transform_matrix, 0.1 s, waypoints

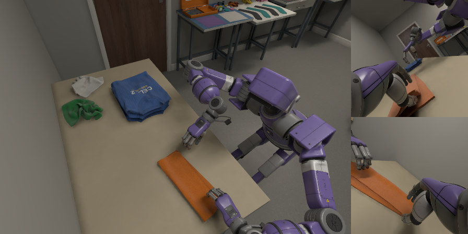R 510 -81 902, 25 4 -97, 95 17 26, 41, tips 15 19 124, 21 75 126, 4 75 125, -13 75 122. L 544 168 843, 0 -61 -79, 0 79 -61, 37, tips 15 -21 125, 21 -73 125, 4 -73 125, -12 -74 122. Base. Camera 868 369 1697, -34 -59 -73, -88 48 2
right matrix: -0.177 0.951 0.255 0.510 0.984 0.173 0.038 -0.081 -0.008 0.258 -0.966 0.902; gripper: 0.041; thumb: 0.015 0.019 0.124; index: 0.021 0.075 0.126; middle: 0.004 0.075 0.125; ring: -0.013 0.075 0.122
left matrix: -1.000 -0.002 -0.001 0.544 0.000 0.792 -0.611 0.168 0.002 -0.611 -0.792 0.843; gripper: 0.037; thumb: 0.015 -0.021 0.125; index: 0.021 -0.073 0.125; middle: 0.004 -0.073 0.125; ring: -0.012 -0.074 0.122
base: 0.000 0.000 0.000

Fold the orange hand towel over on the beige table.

right matrix: -0.168 0.953 0.251 0.510 0.986 0.163 0.042 -0.081 -0.001 0.255 -0.967 0.902; index: 0.021 0.074 0.126; middle: 0.004 0.074 0.125
left matrix: -1.000 -0.002 0.005 0.544 -0.004 0.791 -0.612 0.170 -0.003 -0.612 -0.791 0.841; gripper: 0.026; thumb: 0.016 -0.028 0.124; index: 0.021 -0.069 0.125; middle: 0.004 -0.069 0.125; ring: -0.012 -0.068 0.122
